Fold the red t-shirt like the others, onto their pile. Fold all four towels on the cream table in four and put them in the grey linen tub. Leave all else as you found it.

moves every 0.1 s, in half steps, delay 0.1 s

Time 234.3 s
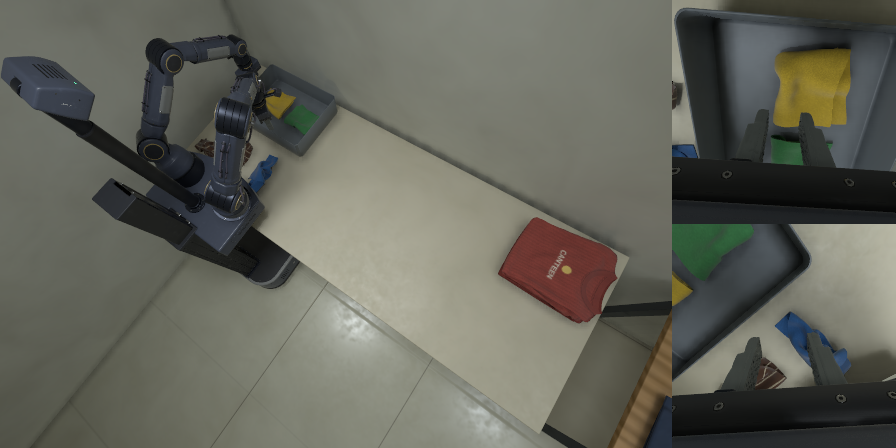C572 R392774448500600500537500407044e404675381 L366793516499600500559500580029e328692462

R480498466500466500500 L508548514
R482498470500466500500 L504548508
R482498474500466500500 L502550502500500500500
R484498478500468500500 L500550500
R486498480500470500500 L498550500
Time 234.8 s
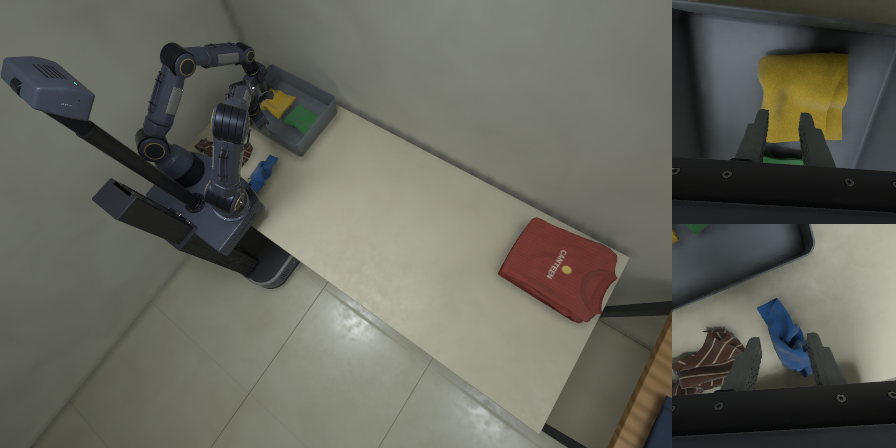C572 R387774440500600500565500424044e404673375 L369807520500600500557500582029e332702468

R490498484498476500500 L500542502
R490500486498478500500 L500536500
R492500488500482500500 L500530498
R494498490500486500500 L498524498
R496498494 L498512498
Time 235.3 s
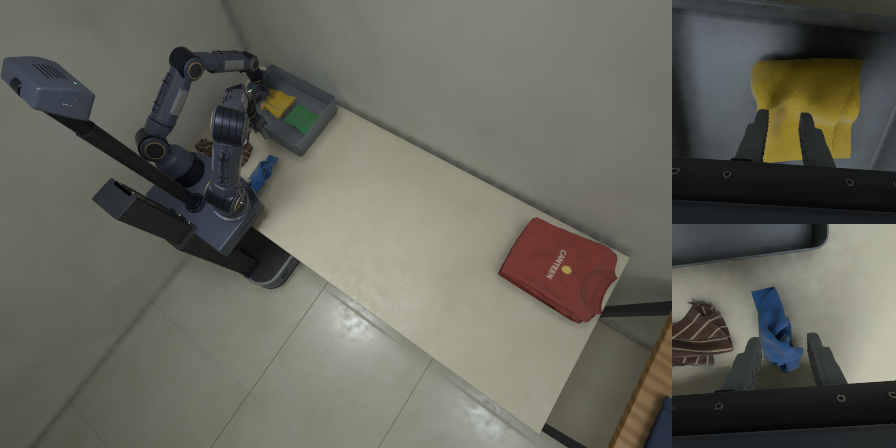C572 R385774436500600500580500440044e404672373 L369818520500600500557500582029e335709471

R496500498500498500500
R498500498
hold
L500500498
L500504498
L498508498
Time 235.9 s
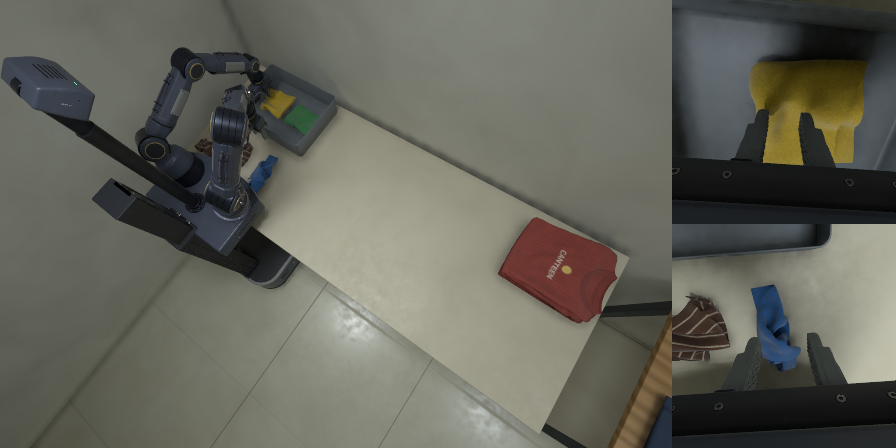C572 R384774435500600500582500443044e404672372 L369820520500600500557500582029e335710471

L498510498
L498510498
L498510498
L498510498
L500510500
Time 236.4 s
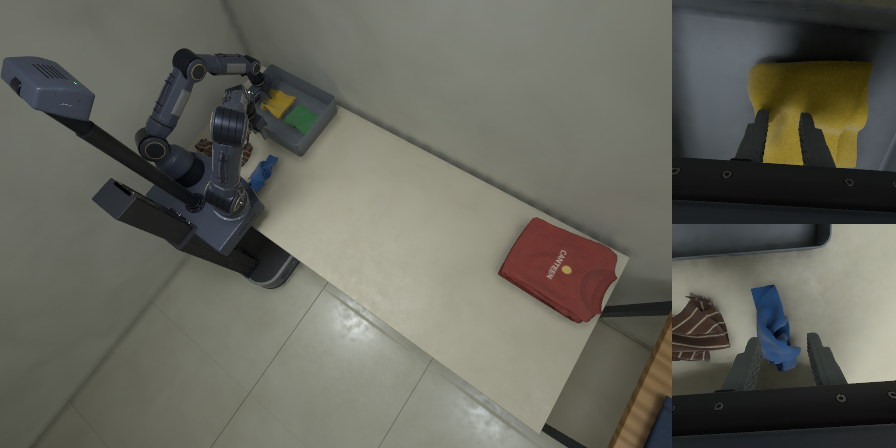C572 R384774435500600500582500443044e404672373 L369823520500600500557500582029e336711472

L500510500
L498510498
L498510498
L498510498
L498510498
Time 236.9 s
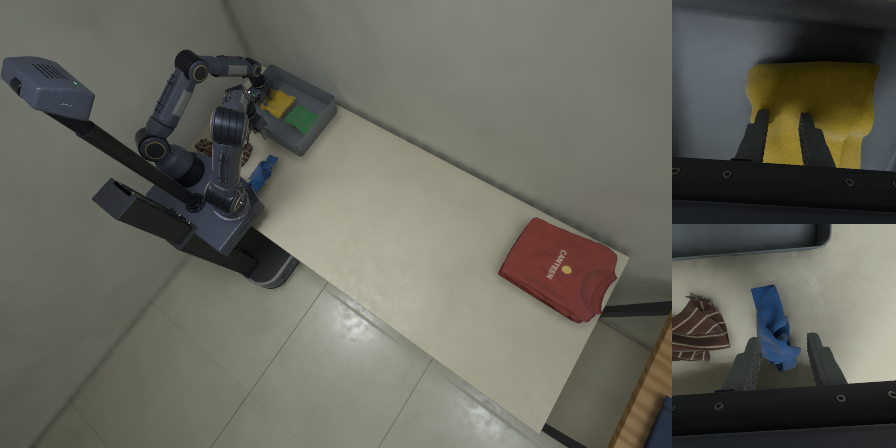C572 R384774435500600500582500443044e404672373 L369826520500600500557500582029e336714472

L498510498
L500510500
L500510500
L498510498500498500500
L498510498
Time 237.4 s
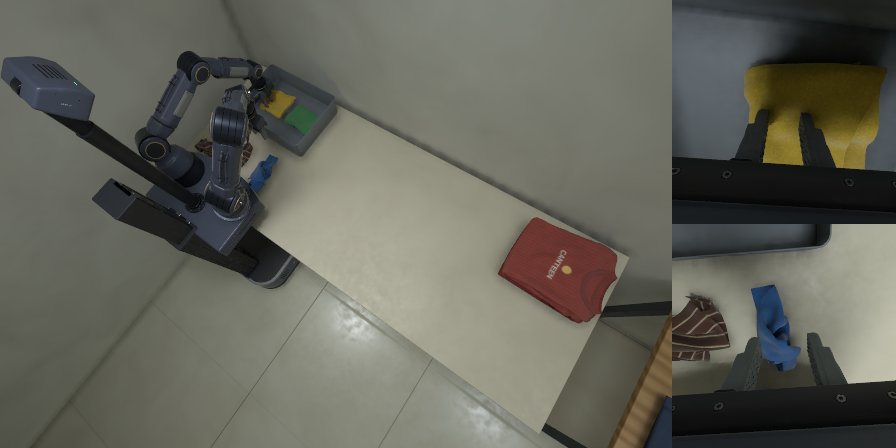C572 R384774435500600500582500443044e404672373 L369829520500600500557500582029e337716473

L498512498
L498514498
L498498498
hold
hold
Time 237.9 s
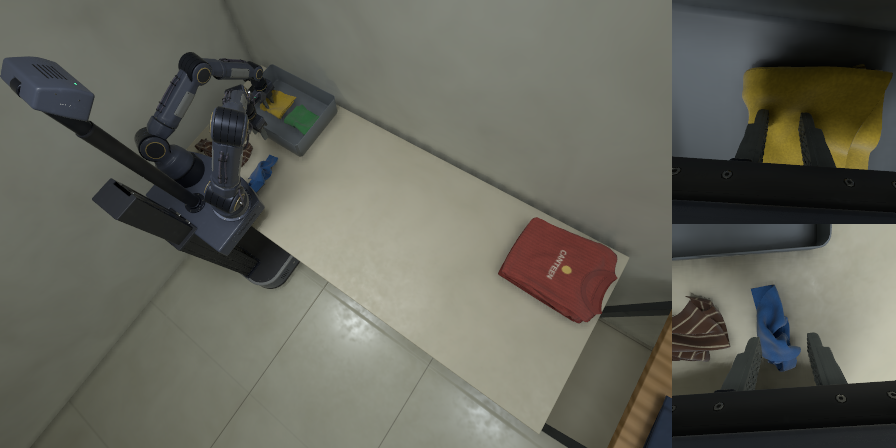C572 R384774435500600500582500443044e404672373 L369830520500600500556500583029e337717473

hold
hold
hold
L498486498
L498472498
L498456498
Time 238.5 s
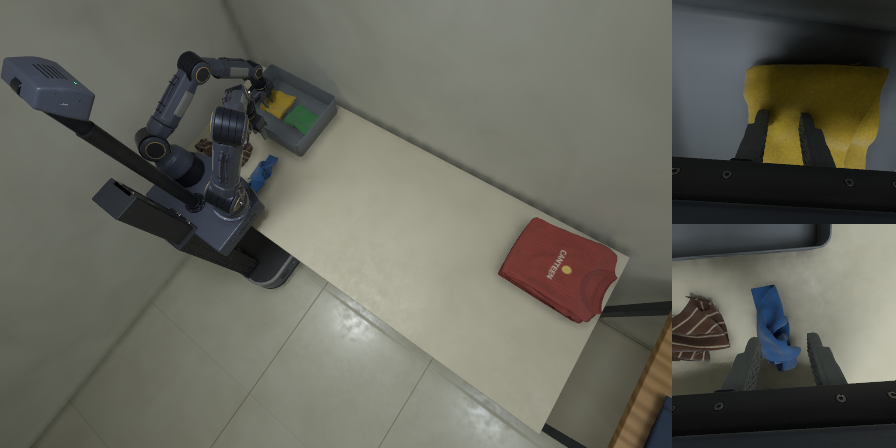C572 R384774435500600500582500443044e404672373 L369828520500600500556500583029e337716473

L498444498
L498432498
L498428498498502500500
L498428498
L498428498500504500500
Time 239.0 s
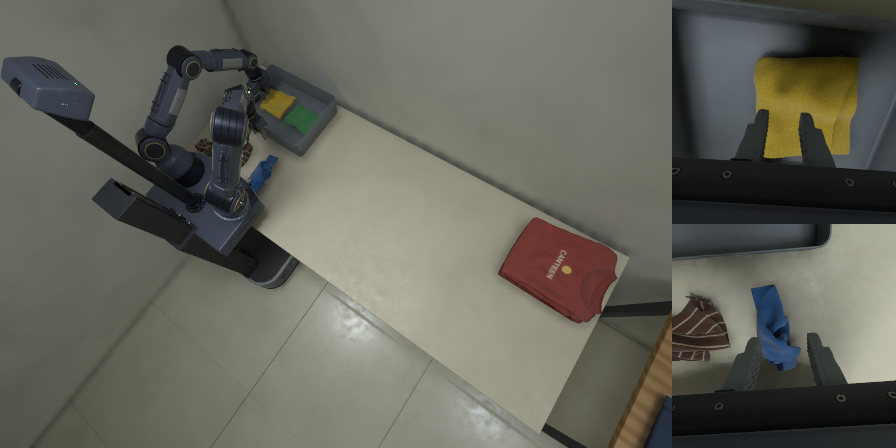C572 R384774435500600500582500443044e404672372 L368812520500600500557500582029e334706470

L496426490500508500500
L492424482500512500500
L486426474500516500500
L482430466500516500500
L478438462500516500500
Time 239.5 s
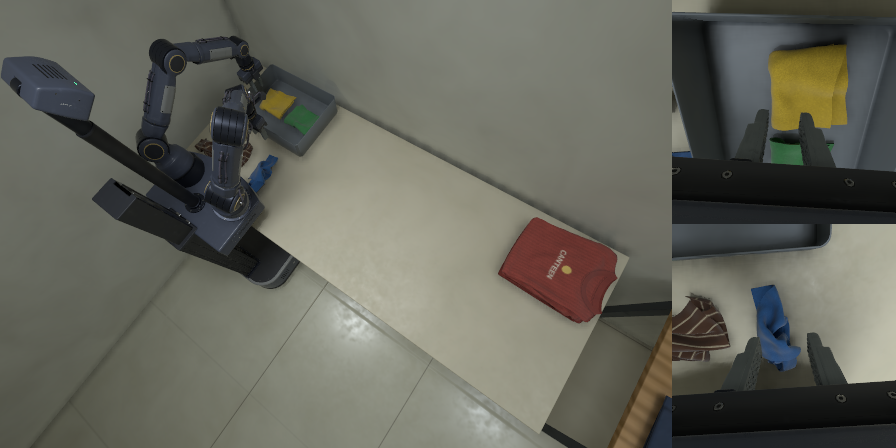C572 R384774435500600500582500443044e404672373 L366793516500600500565500576029e328693464

L476448458500516500500
L472460456500518500500
L468466454500520500500
L464472448498520500500
L462476442498520500500
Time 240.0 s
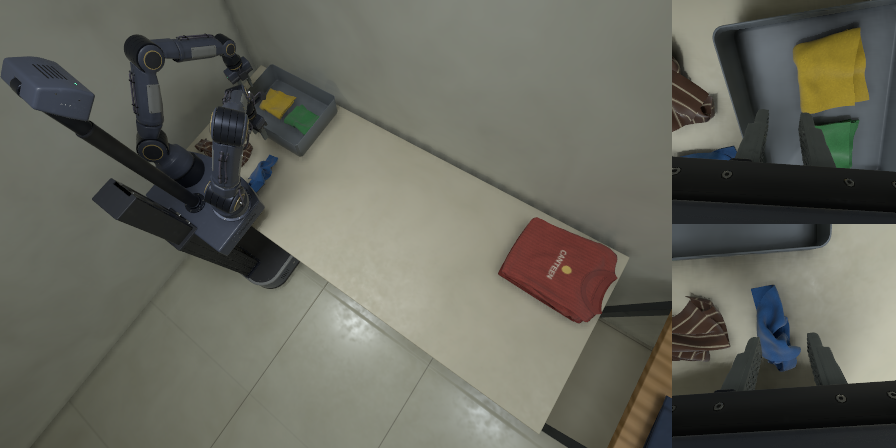C572 R384774435500600500582500443044e404672373 L359781505501600500577499564029e318680455

L462482444500520502500
L464486446500518502500
L470492456500512500500
L476494466500508500500
L486496480500506500500
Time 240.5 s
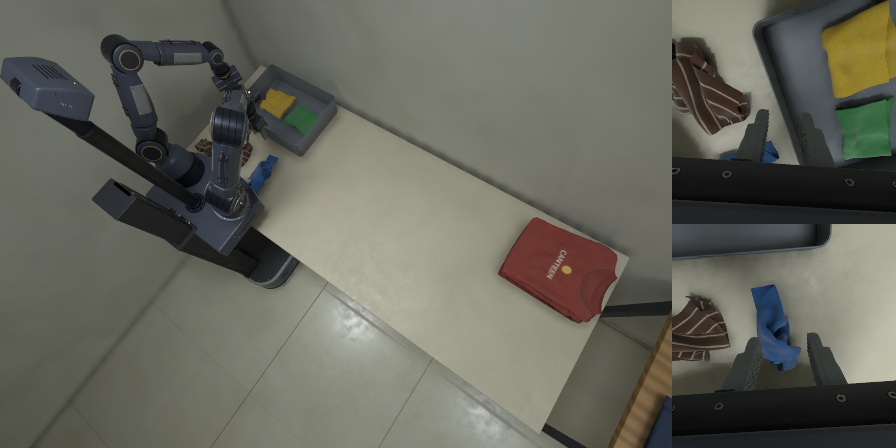C572 R384774435500600500582500443044e404672373 L350778492501600500586499552029e307672448

hold
L498500498
hold
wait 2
B499498500
B494492500
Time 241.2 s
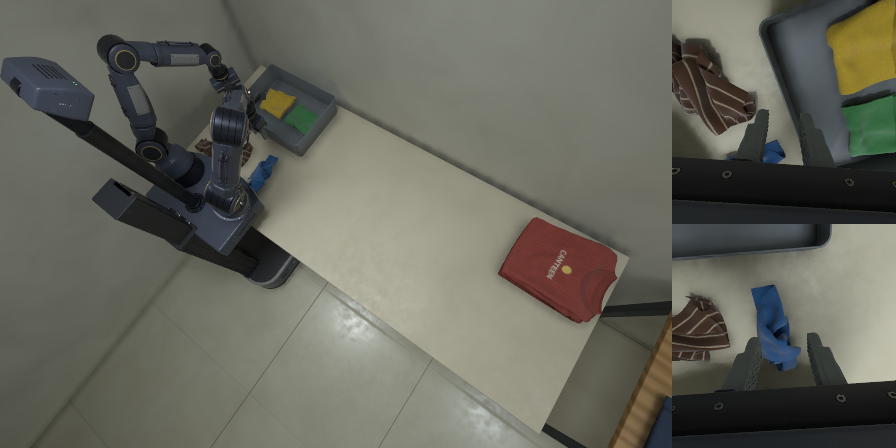C572 R384774435500600500582500443044e404672373 L349778490500600500587500550029e305671447

B488482500
B481472501
B475465501
B470457501
B467452501
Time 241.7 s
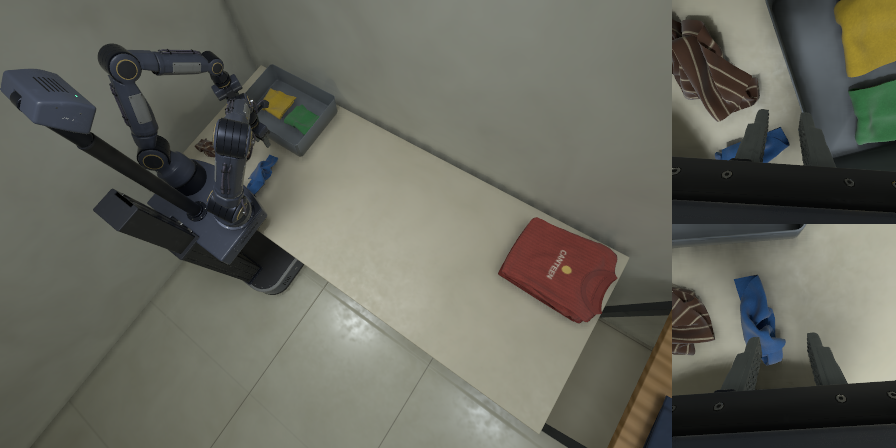C572 R389774423500600499582499443044e408672360 L353778478501600500586500550029e309670434

B464448502
B462446502
B462445501
B462444501
B465448501
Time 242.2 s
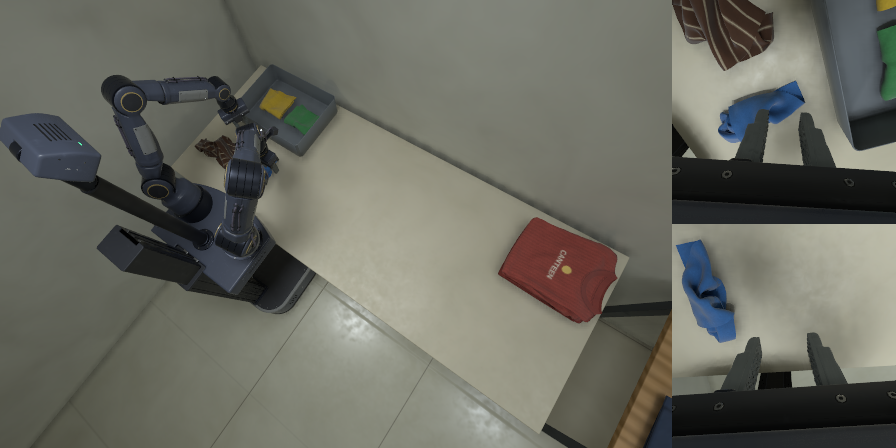C572 R400774392500600500583500444044e420672329 L364778446500600500586500551029e320671402

B468454501
B471459501
B477466501
B483475501
B488484500
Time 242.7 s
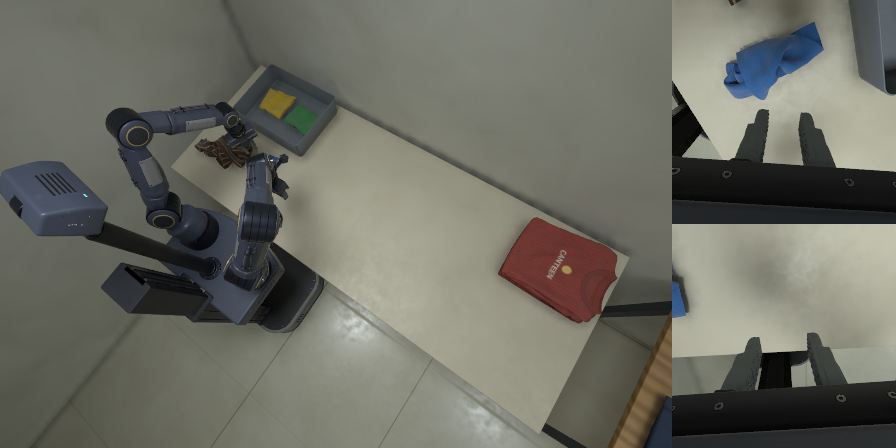C572 R410773365500600500583500444044e430672303 L374777419500600500586500551029e330671376

B495494500
hold
hold
hold
hold
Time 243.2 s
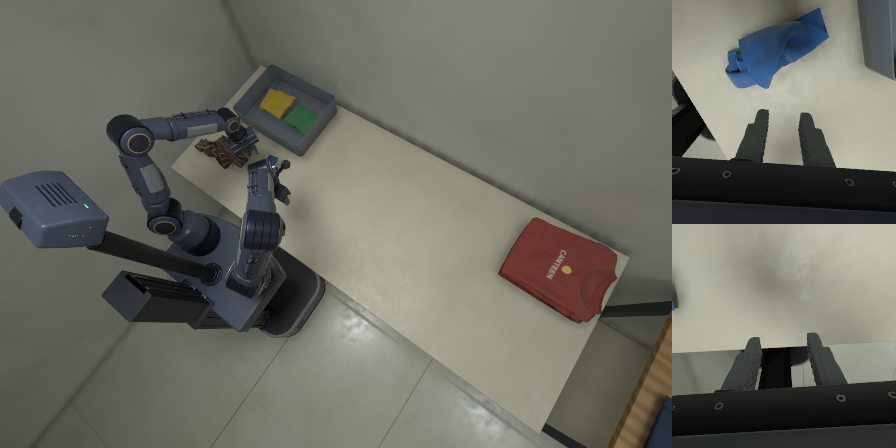C572 R412774361500600500583500444044e432672298 L375778415500600500586500551029e332671371

hold
hold
hold
L498502504500506500505
L498506508500512500500
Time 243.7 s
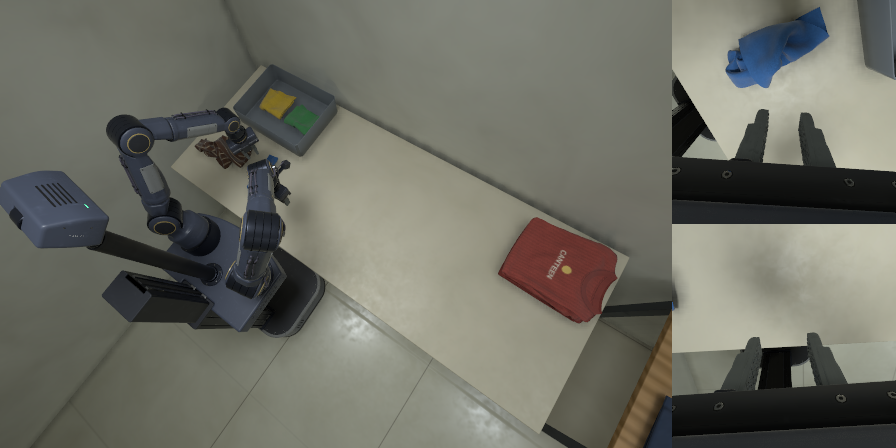C572 R412774360500600500583500444044e432672298 L376778415500600500586500551029e332671371

L496508512500516500500
L496510516500520500500
L496514520500524500500
L496516522500528500500
L494518524502530500500
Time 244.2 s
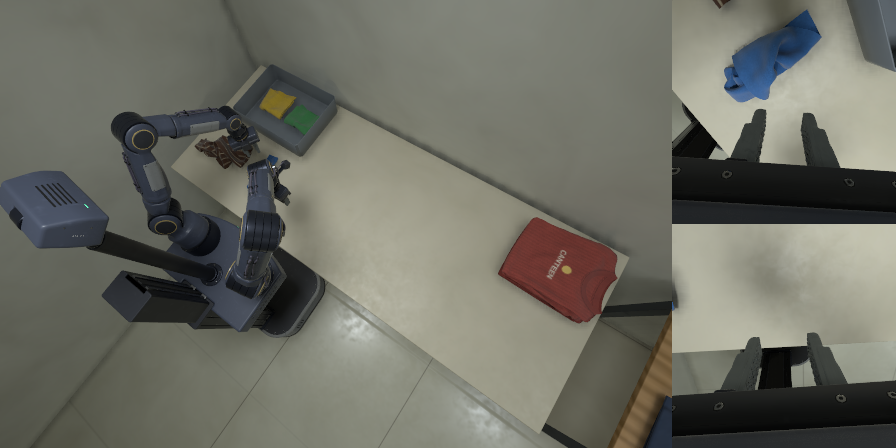C572 R412774360500600500583500444044e432672298 L375781419500600500594500534034e333673375

L496520526502532500500
L496520526500536500500
L496520524500536500500
L494522524500536500500
L496522522500534500500
